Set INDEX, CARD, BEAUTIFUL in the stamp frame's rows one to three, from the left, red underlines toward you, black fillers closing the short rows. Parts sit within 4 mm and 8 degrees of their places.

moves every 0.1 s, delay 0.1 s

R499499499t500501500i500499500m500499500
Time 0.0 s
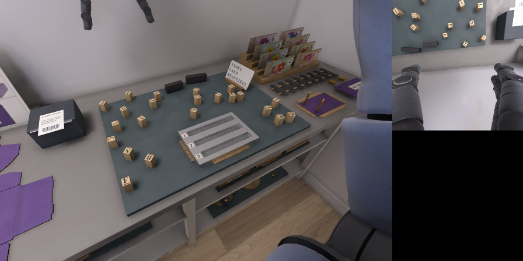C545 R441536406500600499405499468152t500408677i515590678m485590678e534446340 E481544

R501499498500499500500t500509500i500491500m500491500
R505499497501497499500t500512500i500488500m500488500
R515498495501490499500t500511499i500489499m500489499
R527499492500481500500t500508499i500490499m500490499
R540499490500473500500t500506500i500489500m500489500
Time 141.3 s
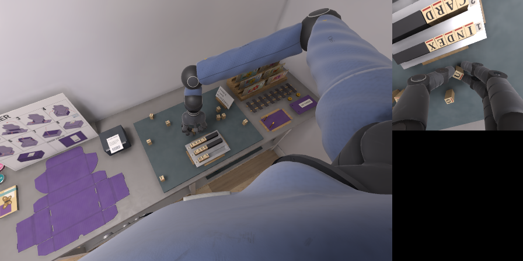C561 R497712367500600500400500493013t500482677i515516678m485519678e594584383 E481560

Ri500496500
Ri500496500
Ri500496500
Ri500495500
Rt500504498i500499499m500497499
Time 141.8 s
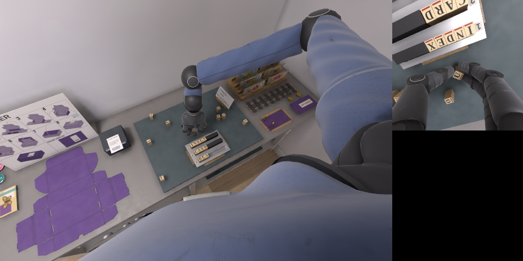C561 R497712367500600500400500493011t500481677i515509678m485520678e594584383 E481560

Rt500507498i500498499m500495499
hold
R500495497500498500500
R501489496500495500500t500503499m500494498
R504478492500486500500t500503499m500493498
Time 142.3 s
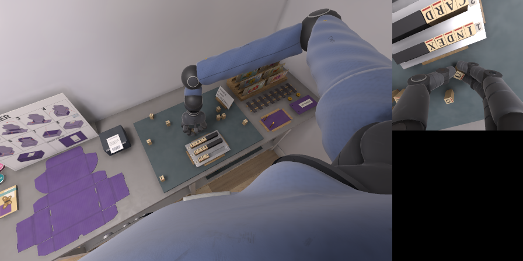C561 R497712366500600500400500492007t500484676i515507677m485520679e595584383 E481560

R508470488500476499500
R510471483500467499500e509479502
R511479481499462499500e510483501
R513489480499459499500e510489499
R513496480499459500500e510494497
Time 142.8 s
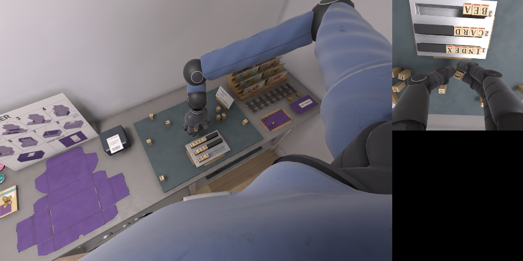C561 R501699360500600500415500447006t500484676i515507677m485519678e598575384 E481560

R512499481499459500500e510496497
R512499481500459500500e509499496
R512499480499459500500e509499496
R513499480499460500500e509497496
R512499480499460500500e509497497
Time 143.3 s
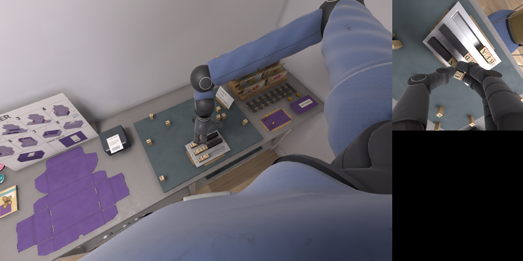C561 R508699350500600499477499403006t500484676i515507677m485519679e602573383 E481560

R512499480499459500500e510500496
R512499480499459500500e510500496
R512499480499460500500e510499497
R511500482500464500500e510500497
R509503484500469501500e510502495
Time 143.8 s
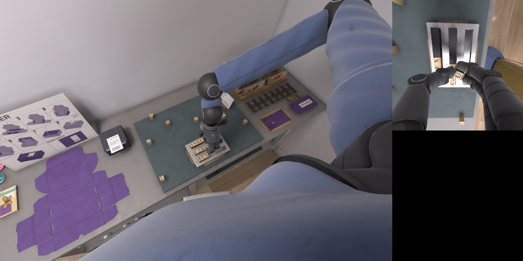C561 R515699340501600498550498413006t500484676i515507677m485519679e605572382 E481560

R506509489499479500500
R503516494499489500500
R500514498500496500500
R500509498
R499504499
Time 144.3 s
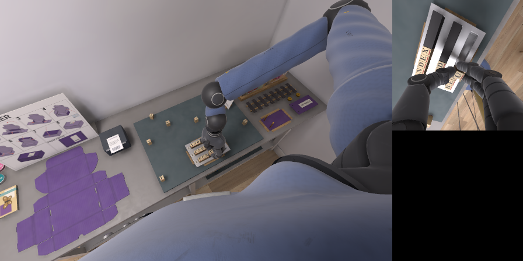C561 R518705335501600497576497436006t500484676i515507677m485519679e606576381 E481560

R499500499
hold
hold
R499499499500499500500
R498501500498498499500
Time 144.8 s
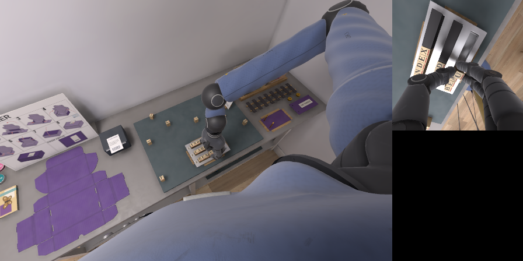C561 R518706335501600497576498435006t500484676i515507677m485519679e606577381 E481560

R497502500496497498500
R496503500495496498500
R496504499497497499500
R497505499
R498504498
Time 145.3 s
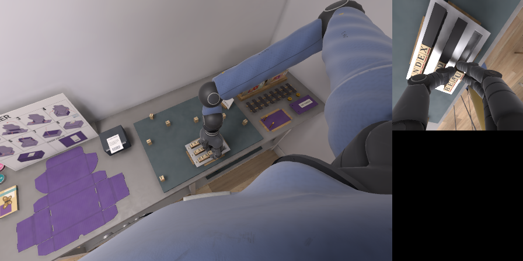C561 R517708335503600492579492440006t500484676i515507677m485519679e604577381 E481560

R499503498
R499501498
Rm500492497
hold
hold
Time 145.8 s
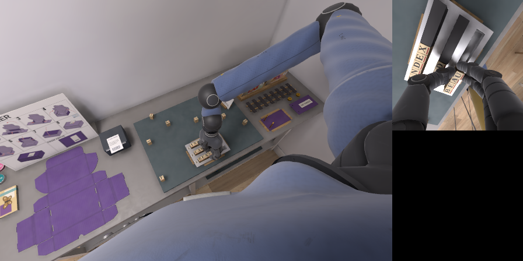C561 R517710335503600492580493440006t500484676i515507677m485519678e603579381 E481560

Rt500501500m500496499
Rt500501500m500500501
Rt500498500i500502500m500502500
Rt500497500i500503500m500503500
Rt500495500i500505500m500503499
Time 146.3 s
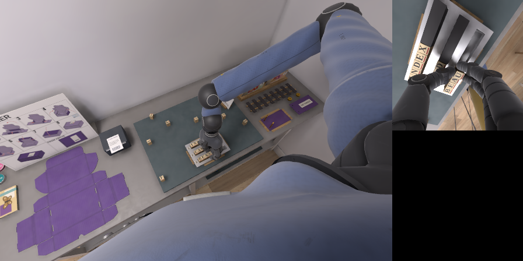C561 R517710335503600492580493440008t500484676i515507677m485521679e603579381 E481560

Rt500493500i500510500m500504499
Rt500492501i500511501m500502500
Rt500492501m500499500
Rt500492502m500497500
Rt500492502
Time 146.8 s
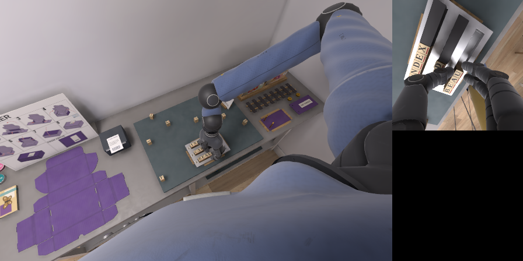C561 R517709335503600492580493440018t500481675i515519677m485524678e603579381 E481560

R498496500t500491503m500498500
R498491500
R495484502500504499500t500489502i500503500m500501500
R490477505501511499500
R483477510501520498500t500492501e491486507
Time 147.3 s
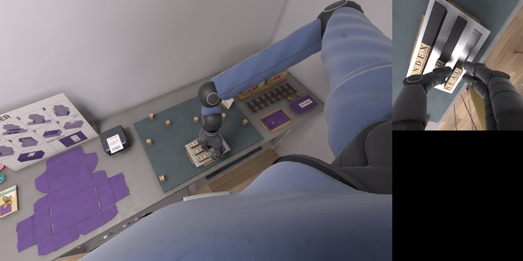C561 R516706335503600492578492438023t500475677i515521678m485522678e603577382 E481560

R476485515502530498500t500502500e484490508
R471492518502537497500t500506499e480497508
R469497520502540497500t500507499e479501507
R468499520502541498500e479504505
R469499519503540498500e480504505
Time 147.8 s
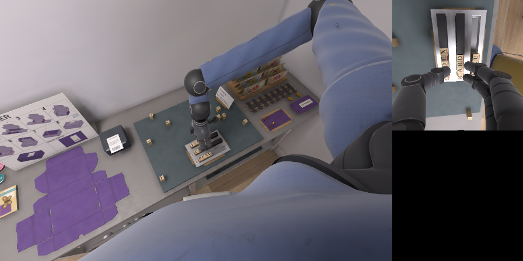C561 R504699344503600493532492406026t500474677i515523678m485523678e593573386 E481560

R469498519503541498500e480504505
R468498520502541498500e476496507
R467498520502541499500e472489508
R468498520503540499500e475493506
R469499520502540499500
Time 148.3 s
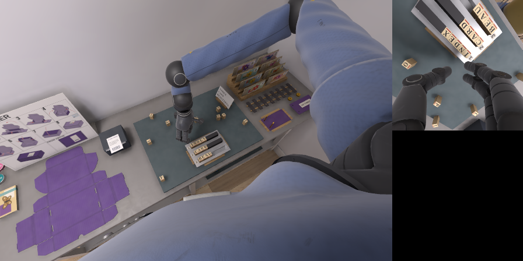C561 R485699357502600495451496413024t500476677i515523678m485523678e576571391 E481560

R469499520502541499500
R469499520502541499500e477504502
R469498519502541499500e472490505
R468498519502541499500e473493504
R468498520502540499500e477504501
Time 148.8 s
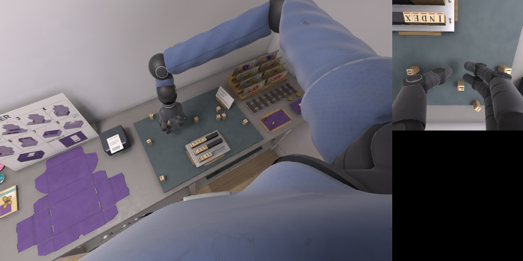C561 R470700367502600496407500464024t500476677i515523678m485523678e565572392 E481560

R469499519502540500500e480510499
R469498520502541500500e477503500
R469499520502541500500e473495501
R468498520502540500500e474499500
R468498520502541500500e476510497
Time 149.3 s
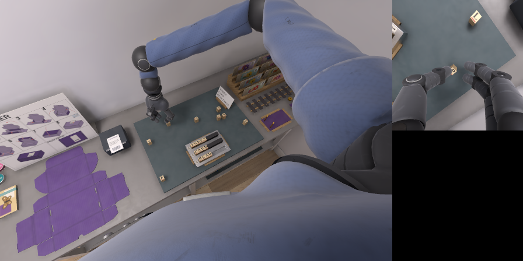C561 R453699379501600497408502539024t500476677i515523678m485523678e551572392 E481560

R469499519502540500500e478515496
R471500518502538500500e478512496
R475502515502533500500
R481503511502525501500
R488505506501515501500
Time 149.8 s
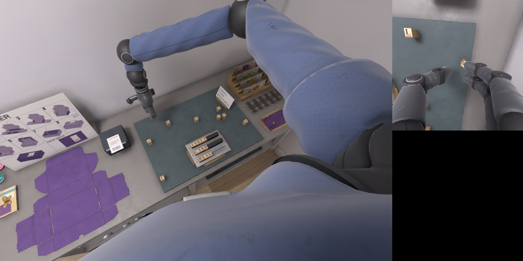C561 R438700390501600499457501590024t500476677i515523678m485523678e538577391 E481560

R495504502501506500500
hold
hold
hold
R500504500
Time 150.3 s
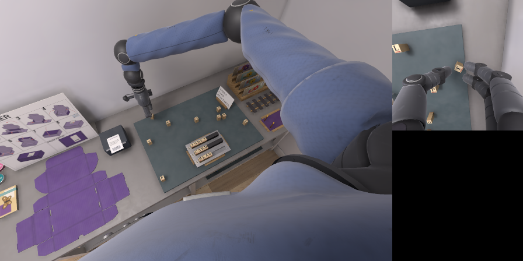C561 R435702392500600500470500595024t500476677i515523678m485523678e536580390 E481560

R501509502
R501514501
R500516500t500504500i500497500m500495500
R499516499t500505500i500496500
R499513499t500505500i500496500m500494500
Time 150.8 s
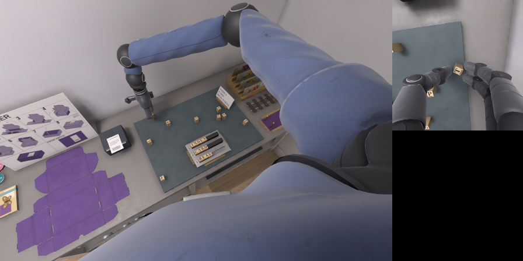C561 R435708393500600500469500595023t500477677i515522678m485522678e535583389 E481560

R499508498t500505500i500496500m500494500
R500503498t500502500i500496500m500499500
R500500499500501501500t500499500i500496500
Ri500496500
R500499499500500500500i500496500
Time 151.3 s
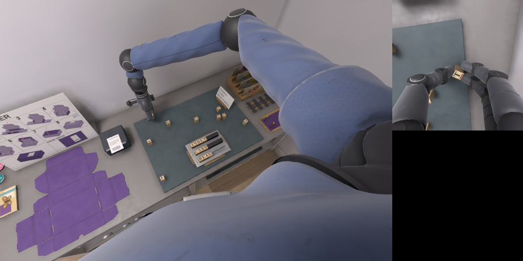C561 R435712393500600500470500595014t500481677i515516678m485518679e535586388 E481560

Ri500496500
Ri500496500
R499498499i500496500
Ri500495500
Rt500502499i500500499m500498499
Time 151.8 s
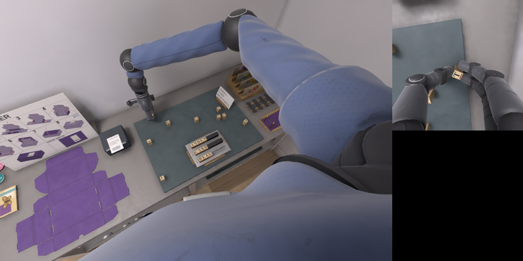C561 R435712393500600500470500595012t500480677i515511678m485518679e535586388 E481560

R500497498t500505498i500499499m500495498
R502494497500498500500t500506498i500499499e500493502
R505488496500493500500e504490503
R512477491500484500500t500504499e513483506
R521470485500475500500m500495499e521477508
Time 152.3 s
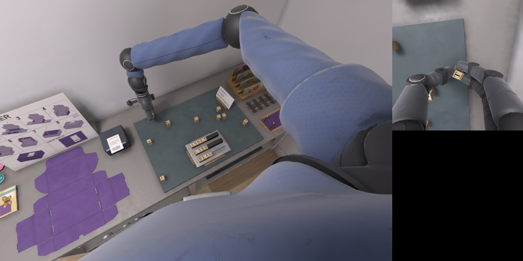C561 R436710392500600500465500594008t500482676i515508677m485517678e536584389 E481560

R529473481500466500500e526475508
R533481479500461499500m500494498e528478506
R534490477500458499500e527483504
R534496477499457499500e527485503
R534499478499458499500e526488502
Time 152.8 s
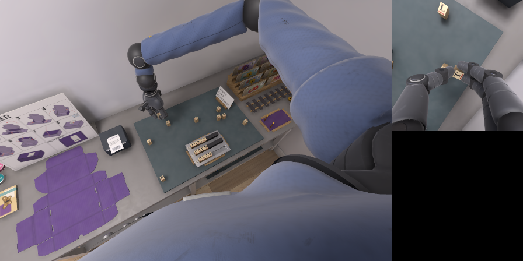C561 R451699382499600501416499555008t500482676i515508677m485517678e550571393 E481560

R534499478499459499500e525489501
R534499477499459499500e525487501
R534499477499458499500e525489500
R534499477500457500500e526490499
R534499477500458500500e526488499
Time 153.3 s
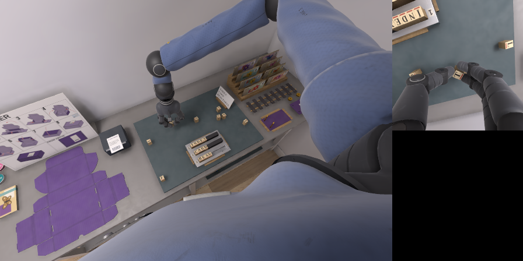C561 R470699371500600500402500480008t500482676i515508677m485517678e563564393 E481560

R534500477499459499500
R534499478499458499500
R534499477499458499500
R534499477500458500500e525491496
R535499477500458500500e526492495
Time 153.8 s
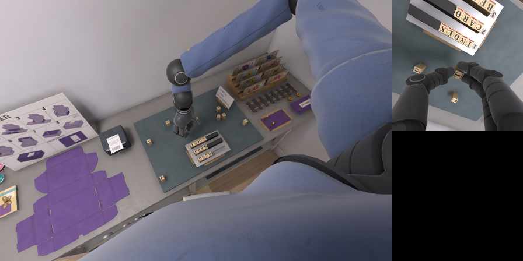C561 R488699359500600499445499416008t500482676i515508677m485517678e576559392 E481560

R534498477500458500500e525493494
R534499477499458499500e531503492
R533499477499458500500e539513487
R534500477500459500500e541512487
R534499478500459500500e544517483
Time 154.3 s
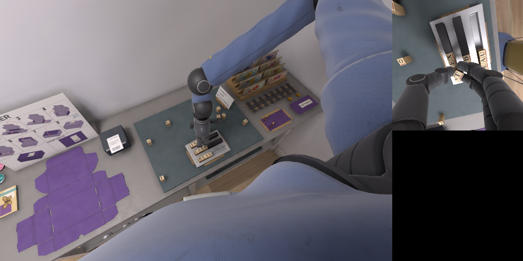C561 R507699347500600499521499402008t500482676i515508677m485517678e592559389 E481560

R529500480500463500500e540516483
R524503483500469500500
R515510488500480500500
R507516494500490499500
R502514497500496499500
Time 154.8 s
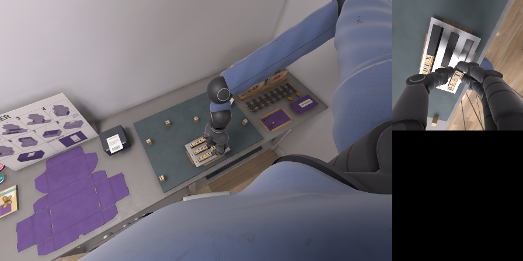C561 R521701338499600499573500432008t500482676i515508677m485517678e607565382 E481560

R500509499
hold
hold
R499499498
hold
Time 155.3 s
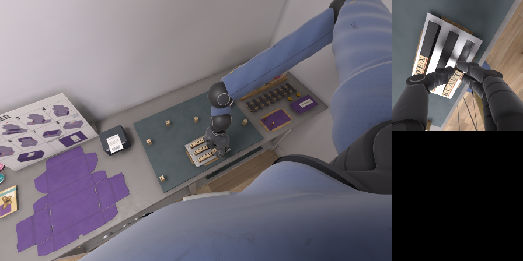C561 R522706337500600499576499434008t500482676i515508677m485517678e607569382 E481560

hold
hold
R499499499499499500500
R497501498498497499500
R496503498497496497500
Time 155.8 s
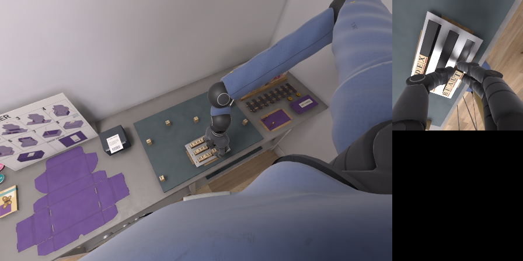C561 R522706337500600498576498435008t500482676i515508677m485517678e608569382 E481560

R495503498498497497500
R496504499
R498504498
R499504498
R499502498
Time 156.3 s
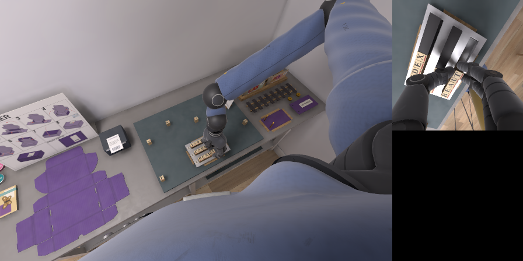C561 R521709337503600495578495438008t500482676i515508677m485517678e603570383 E481560

hold
R499499499
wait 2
Rt500503499m500494498
Rt500501500m500497499
Rt500499500m500501500
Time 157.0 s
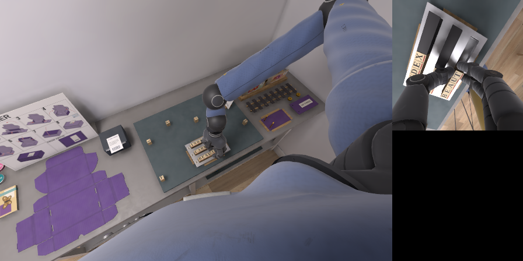C561 R521709337503600495578495438008t500482676i515508677m485517678e602571383 E481560

Rt500498500i500502500m500502500
Rt500497500i500504500m500503500
Rt500495500i500505500m500504500
hold
Rt500495501m500501500
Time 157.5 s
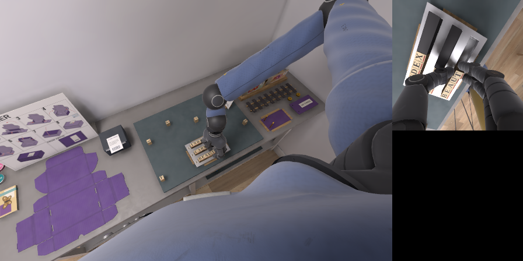C561 R521709337503600496578495438014t500480675i515511677m485522679e602571383 E481560

Rt500495501
Rt500495501
R499498499t500494501
R499495500500499500500
R499490500t500493501i500503500m500501499
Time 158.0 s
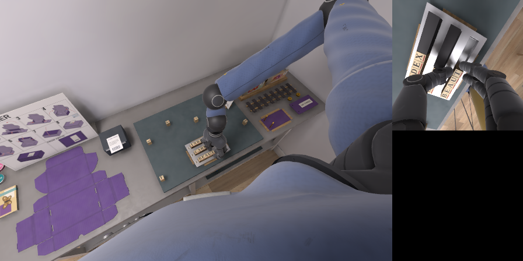C561 R521709337503600496578495438017t500478675i515513677m485522679e602571383 E481560

R504483505500495500500t500493502i500508501m500501500
R511475512500488501500t500493502i500509501e522475493
R521478520500480501500t500498501
R529488527500473501500t500504500m500499500
R533495531500468501500t500505499
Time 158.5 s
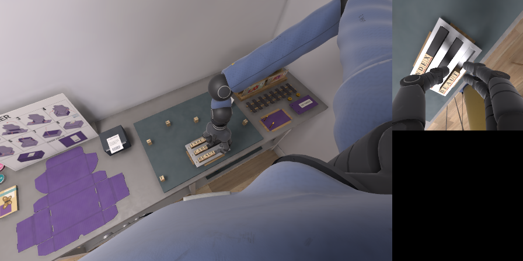C561 R526701342502600496588496453029t500470677i515521678m485523679e611562381 E481560

R533497534500467501500e542484478
R533499534500467501500e539484478
R533499535501466501500t500501500
R533498534501466501500
R534499533501466501500
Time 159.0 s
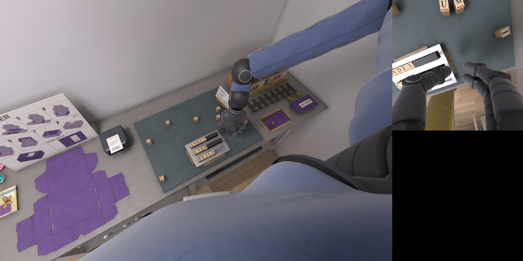C561 R545700363501600498598499519024t500475676i515522678m485522678e635553367 E481560

R534498535501466501500e528489479
R533499535501466501500
R531501533501468500500e527510476
R525503526501474500500e526520476
R517505514501484500500e513514486
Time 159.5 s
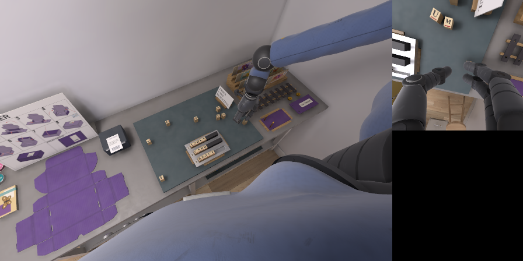C561 R562699380500600499573501568024t500476677i515522678m485522678e647551358 E481560

R507504506501492500500
R500502502
hold
hold
hold
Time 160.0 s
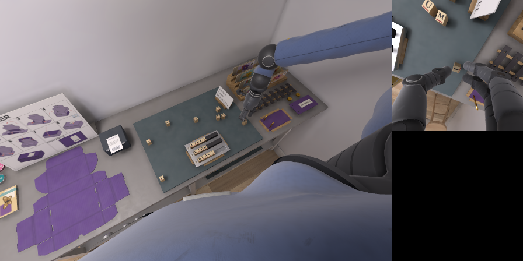C561 R566702385500600499562501579024t500476677i515522678m485522678e650555354 E481560

R501503496
R501507495
R500512496
R499515498t500504500i500496500m500495500
R499515498t500505500m500494500
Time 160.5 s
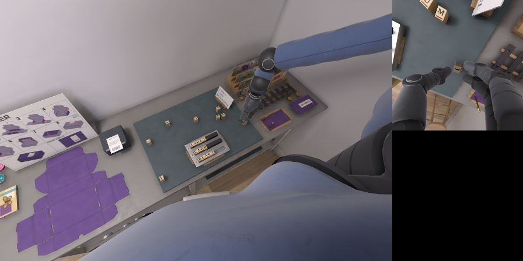C561 R566706384500600500562500579024t500476677i515522678m485522678e649557355 E481560

R500512498t500505500i500496500m500494500
R500507499t500505500i500496500m500494499
R500503499t500500499i500496500m500499499
Rt500499499i500496500
Ri500495500
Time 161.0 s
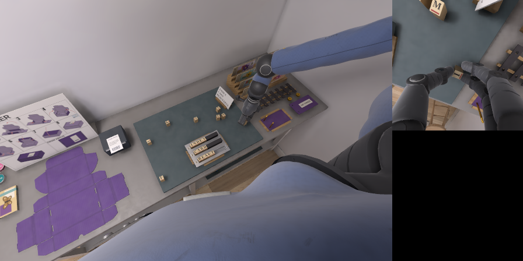C561 R567712384500600500562500579014t500481677i515516678m485517679e648559356 E481560

R499499498
Rt500499500i500495500
Ri500495500
Ri500495500
Rt500502500i500500499m500499500
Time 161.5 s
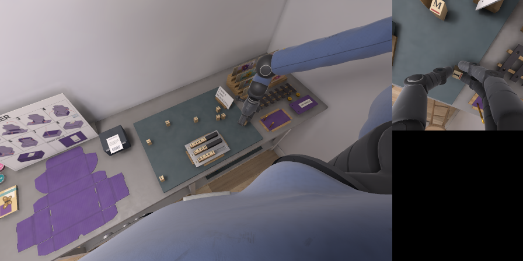C561 R567712384500600500562500579013t500478676i515510678m485517678e648560356 E481560

Rt500505499i500499499m500496499
Ri500499499
R500498499
R498495498500501500500t500503499m500496499
R496491496500503500500m500495499
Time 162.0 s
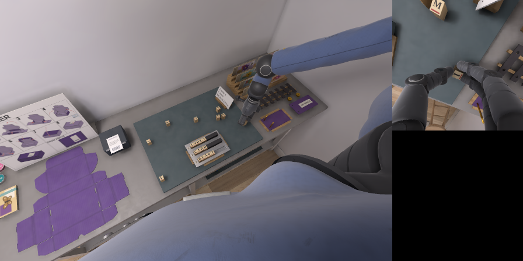C561 R567712384500600500562500579009t500481676i515507677m485517678e648560356 E481560

R491483490500510500500
R483472480500519500500i500499500
R476470473500527500500e497492503
R472477468500532499500e491497509
R469486466500534499500e488504512
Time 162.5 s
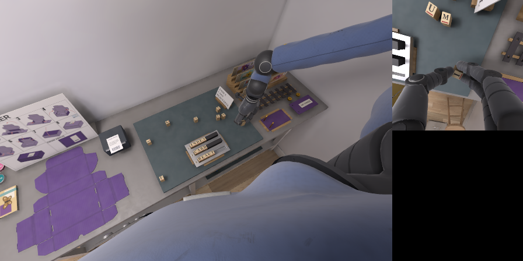C561 R560702377499600500580501560008t500481676i515507677m485517678e648557355 E481560

R469493466499534500500e484508513
R469498466499534500500e481509516
R469499466500535500500e478511517
R470499466499535500500e476513516
R470500465499535500500e474514517
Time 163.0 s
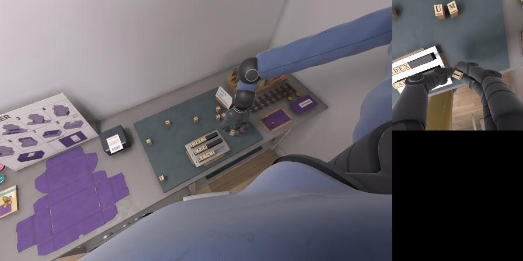C561 R542699357500600500600500493008t500481676i515506677m485516678e635562366 E481560

R469502466500535500500e471516518
R471508467500532500500e469519517
R474514472499529500500e472520514
R481515478499522500500
R490510488500512500500
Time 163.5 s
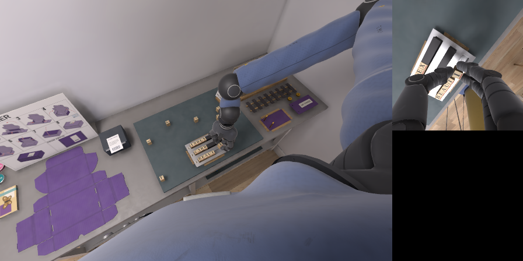C561 R529702342500600499582499443008t500481676i515506677m485516678e621570375 E481560

R496504494501505500500
R499501497
hold
hold
hold
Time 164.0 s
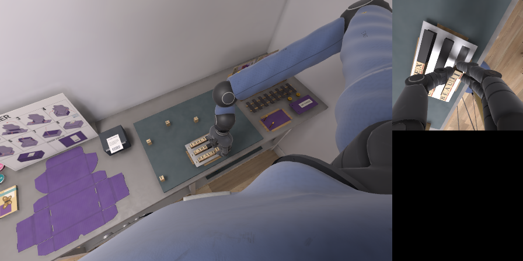C561 R526706339500600499575499433008t500481676i515506677m485516678e616574376 E481560

R498500499498499500500
R496502500497497499500
R496503500497496498500
R496503500498497498500
R497504498
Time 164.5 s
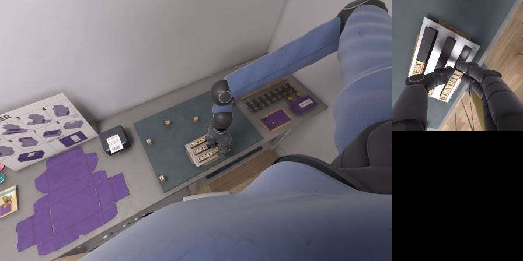C561 R525707339502600495577495437008t500481676i515506677m485516678e614574377 E481560

R498504498
R499503498
hold
R499500499m500494498
hold
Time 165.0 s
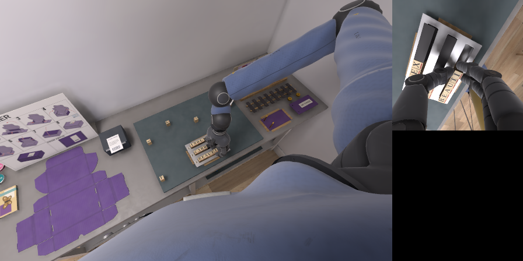C561 R525709339502600495578495437008t500481676i515506677m485516678e613576378 E481560

hold
Rm500496499
Rt500501500m500499500
Rt500499500i500501500m500501500
Rt500497500i500503500m500502500
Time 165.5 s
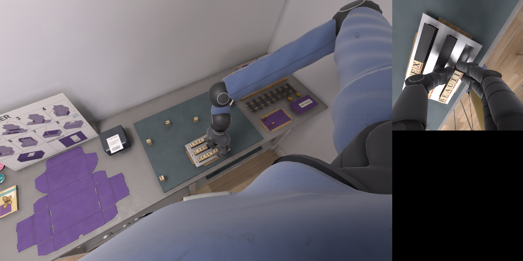C561 R525709339502600495578495437008t500481676i515506677m485517679e613576378 E481560

Rt500496500i500504500m500503499
Rt500495500i500504500m500503499
hold
Rt500495501
R499499499t500495501i500501500
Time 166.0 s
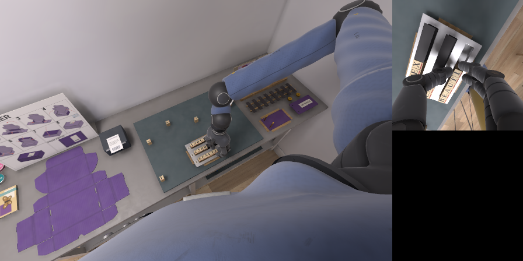C561 R525709339502600495578495437015t500478675i515511677m485521678e613576378 E481560

R499498499
R499497499t500495501
R499493499
R497488498t500493502i500507501m500502501
R489481494t500493502i500510501
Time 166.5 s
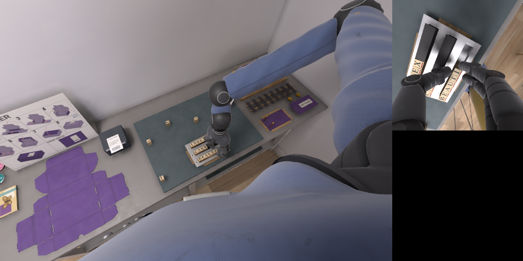C561 R525707339502600495578495437019t500475676i515511677m485521678e613575378 E481560

R478476487t500497501i500509501m500501500
R464481479501501500500t500502500e458498519
R452491474t500506499i500503500e440507522
R446497471501501500500e430515519
R445498470501501500500e426515515
